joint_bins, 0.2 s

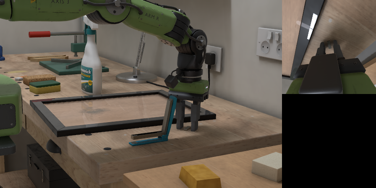R joints -3 83 -5 36 -10 61 -25, 587 31 13, 0 0 -100, 60 -80 0, 30. Torso joints 332. Camera -89 -973 369, 46 86 -22, 88 -47 2

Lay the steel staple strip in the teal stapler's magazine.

128 129 128 125 128 131 128 21 128
